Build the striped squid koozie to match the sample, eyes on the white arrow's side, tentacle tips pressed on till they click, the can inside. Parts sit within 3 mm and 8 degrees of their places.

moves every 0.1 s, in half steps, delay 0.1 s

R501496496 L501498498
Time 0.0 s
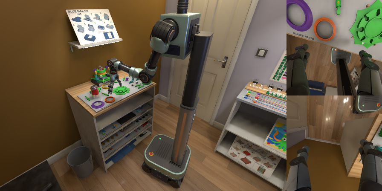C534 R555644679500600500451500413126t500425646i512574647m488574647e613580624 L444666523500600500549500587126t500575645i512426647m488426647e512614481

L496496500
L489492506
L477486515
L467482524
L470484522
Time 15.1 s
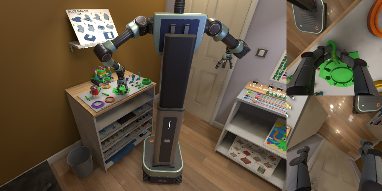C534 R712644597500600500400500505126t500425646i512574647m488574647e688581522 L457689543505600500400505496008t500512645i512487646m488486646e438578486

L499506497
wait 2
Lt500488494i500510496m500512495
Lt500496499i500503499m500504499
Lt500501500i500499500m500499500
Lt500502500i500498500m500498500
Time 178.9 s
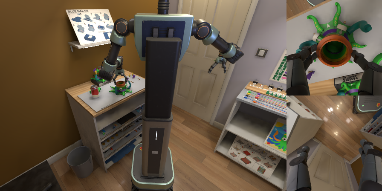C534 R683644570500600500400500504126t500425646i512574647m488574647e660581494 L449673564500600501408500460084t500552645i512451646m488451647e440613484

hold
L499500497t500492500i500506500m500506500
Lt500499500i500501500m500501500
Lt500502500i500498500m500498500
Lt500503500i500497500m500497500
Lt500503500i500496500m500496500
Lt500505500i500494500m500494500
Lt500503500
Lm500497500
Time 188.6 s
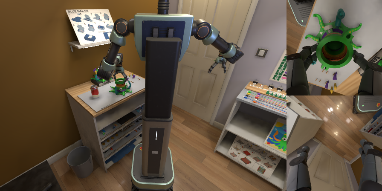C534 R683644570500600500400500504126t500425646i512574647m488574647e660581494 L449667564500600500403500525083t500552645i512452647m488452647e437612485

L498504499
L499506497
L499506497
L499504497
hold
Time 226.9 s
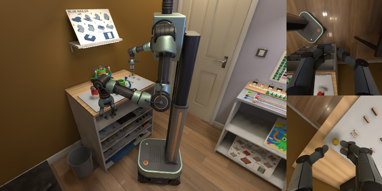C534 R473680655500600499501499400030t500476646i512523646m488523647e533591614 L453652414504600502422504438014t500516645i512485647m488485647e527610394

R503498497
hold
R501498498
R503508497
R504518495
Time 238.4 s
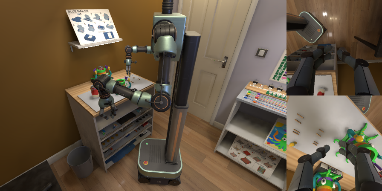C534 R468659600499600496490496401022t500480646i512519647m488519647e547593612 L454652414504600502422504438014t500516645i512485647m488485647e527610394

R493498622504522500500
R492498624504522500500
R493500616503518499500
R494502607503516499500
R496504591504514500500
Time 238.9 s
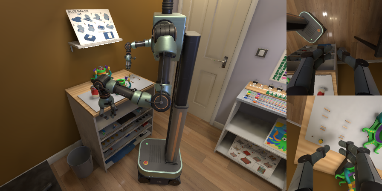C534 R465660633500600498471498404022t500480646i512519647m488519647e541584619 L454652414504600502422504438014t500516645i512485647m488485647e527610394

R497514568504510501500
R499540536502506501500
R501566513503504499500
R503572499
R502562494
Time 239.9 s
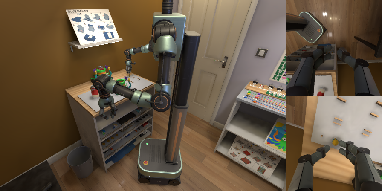C534 R464680646500600500464500407022t500480646i512519647m488519647e530595610 L454652414504600502422504438014t500516645i512485647m488485647e527610394

hold
hold
R501496498
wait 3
R503508497t500496500i500504500m500504500
R503520497500502500500
R501528496
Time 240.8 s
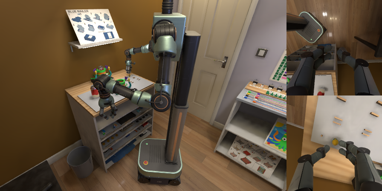C534 R464681646500600500463500407025t500478646i512521647m488521647e529596609 L454652414504600502422504438014t500516645i512485647m488485647e527610394

R501530498
R503524499
R503516499
hold
hold
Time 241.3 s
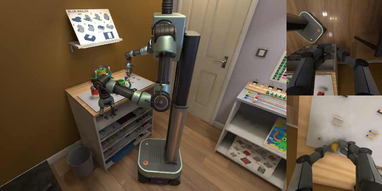C534 R464688646500600500463500407030t500476646i512523647m488523647e526598606 L453652414504600502422504438014t500516645i512485647m488485647e527610394

hold
Rt500505500i500494500m500494500
hold
Rt500505500i500494500m500494500
Rt500505500i500494500m500494500
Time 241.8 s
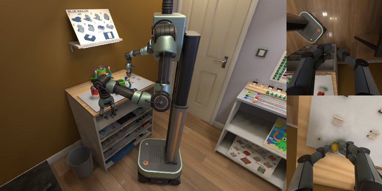C534 R464688646500600500463500407020t500481646i512518647m488518647e526598606 L454652414504600502422504438014t500516645i512485647m488485647e527610394

Rt500505500i500494500m500494500
Rt500505500i500494500m500494500
Rt500501500i500499500m500497500
Rt500508496i500494497m500493497
Rt500516492i500488494m500488494
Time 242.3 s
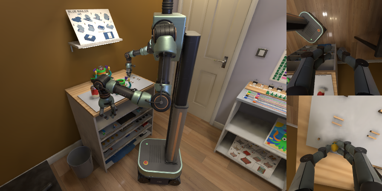C534 R464688646500600500463500407013t500484646i512514647m488514647e526598606 L454652414504600502422504438014t500516645i512485647m488485647e527610394

Rt500522489i500483492m500483492
Ri500484493m500484493
hold
hold
R501490498
R503482499
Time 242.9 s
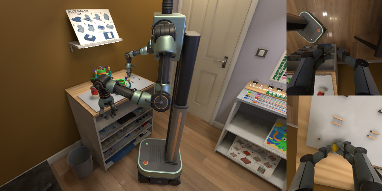C534 R464688646500600500463500407010t500485645i512512646m488512646e526598606 L454652414504600502422504438014t500516645i512485647m488485647e527610394

R507480503
R514480508
R528484517
R543488532
R564490549499500502500
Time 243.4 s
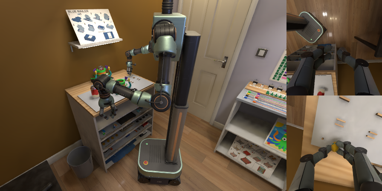C534 R469684649500600500463500407010t500485645i512512646m488512646e532595611 L454652414504600502422504438014t500516645i512485647m488485647e527610394

R578490559
R577490556
R569492549
R556492539
R537494527
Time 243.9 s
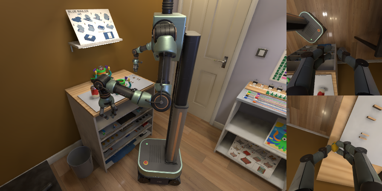C534 R487682664500600500463500407010t500485645i512512646m488513646e541586618 L454652414504600502422504438014t500516645i512485647m488485647e527610394

R526496517
R516496508
R509496504
hold
hold
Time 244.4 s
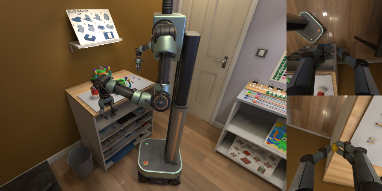C534 R492681667500600500463500407010t500485645i512512646m488513646e542584619 L454652414504600502422504438014t500516645i512485647m488485647e527610394

hold
B501502499
B502508497
B505518493
B507527489
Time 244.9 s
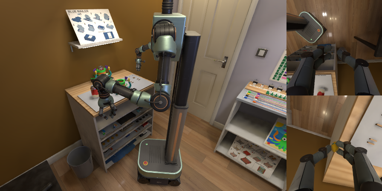C534 R493682665500600499462499408010t500485645i512512646m488513646e542584615 L452652413503600502421504439014t500516645i512485647m488485647e525610391

B510536485
B512543482
B515551478
B516555476
B518560475
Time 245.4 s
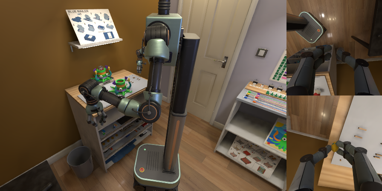C534 R496681644500600500455500411010t500485645i512512646m488513646e543584592 L437652395504600502417504445014t500516645i512485647m488485647e508610369

B519562474
B519564472
B519564472
B519563473
B519562474
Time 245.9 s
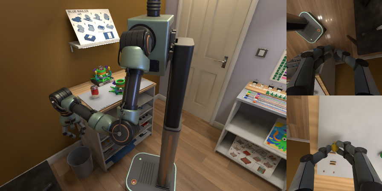C534 R499681615500600500446500416010t500485645i512512646m488512646e539585558 L414652374504600501411504454014t500516645i512485647m488485647e482610341

B517559475
B516555477
B514550479
B512541482
B510533485
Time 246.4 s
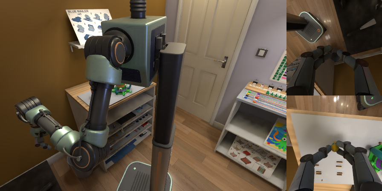C534 R498681591500600500439500421010t500485645i512512646m488512646e534584531 L393653357504600501408504462014t500516645i512485647m488485647e459610319

B507525489
B504517493
B502507497
hold
hold
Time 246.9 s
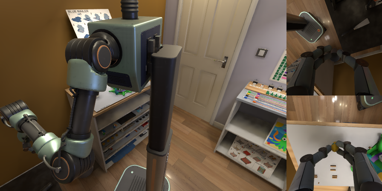C534 R498681585500600500437500422010t500485645i512512646m488512646e532584524 L387653354504600501407504464014t500516645i512485647m488485647e452610313

hold
hold
hold
hold
hold
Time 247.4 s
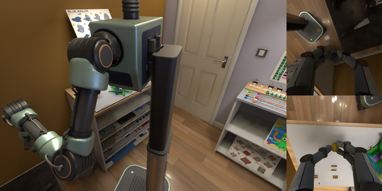C534 R498681585500600500437500422010t500485645i512512646m488512646e532584524 L387652354504600501407504464014t500516645i512485647m488485647e452610314

hold
hold
R498496493
R491492484
R480486469500496500500
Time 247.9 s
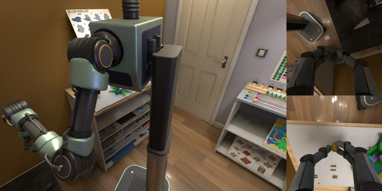C534 R497681584500600500437500422010t500485645i512512646m488512646e533584524 L387652355504600501407504464014t500516645i512485647m488485647e452610314

R469482453500494500500
R454474430503492499500
R443468415503488499500
R432466406501484498500
R421464411501484498500
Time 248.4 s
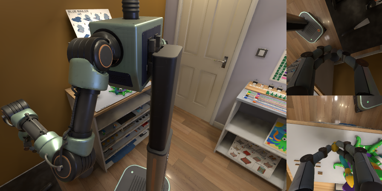C534 R484674565501600502445502416010t500485645i512512646m488512646e541578524 L387652354504600501407504464014t500516645i512485647m488485647e452610314

R409462421503484499500
R404464434503482499500
R397464446503482499500
R397466457503486499500
R407470468502488501500
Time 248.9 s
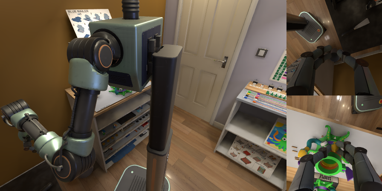C534 R457665548502600505459505409010t500485645i512512646m488513646e529595516 L387652354504600501407504464014t500516645i512485647m488485647e452610314

R424476474502490501500
R441484481
R462490487500498500500
R478494491500498500500
R488498493
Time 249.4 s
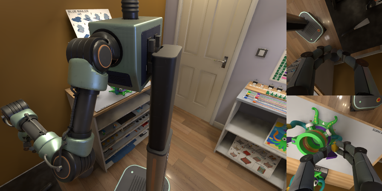C534 R442661544501600506463506407010t500485645i512512646m488512646e515604510 L387652354504600501407504464014t500516645i512485647m488485647e452610314

R495500496
hold
hold
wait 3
R504498501
hold
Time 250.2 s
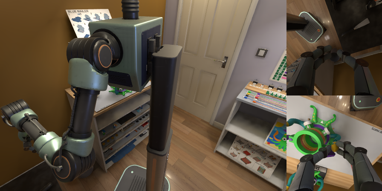C534 R441661544501600506464506407010t500485645i512512646m488513646e514605509 L387652354504600501407504464014t500516645i512485647m488485647e452610314

hold
hold
R501504496
R500508496503502499500
R501508496
R503506499
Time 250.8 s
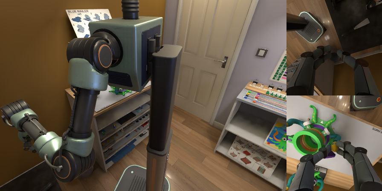C534 R441663543502600507463507407010t500485645i512512646m488513646e513605508 L387652354504600501407504464014t500516645i512485647m488485647e452610314

R503506499
R503506499
R501504498
R503506499
R502506501
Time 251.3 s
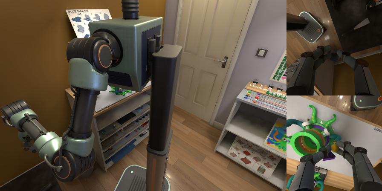C534 R441664543502600507463507407010t500486645i512512646m488512646e513606507 L387652354504600501407504464014t500516645i512485647m488485647e452610314

R502506501
hold
hold
hold
R501504498
hold
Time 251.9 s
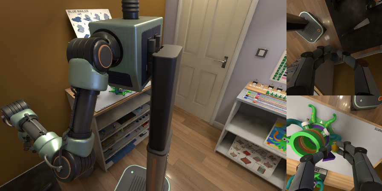C534 R441665543502600507463507407010t500486645i512512646m488512646e512606507 L387652354504600501407504464014t500516645i512485647m488485647e452610314

R500506500
R500508500
R503510499
R503514499
R503516499
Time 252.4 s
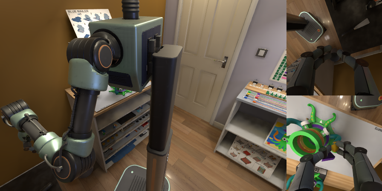C534 R441665543502600507463507407010t500486645i512512646m488512646e512606507 L387652354504600501407504464014t500516645i512485647m488485647e452610314

Rt500519491i500486495m500484493
R502510501
hold
R504506500
R505504498
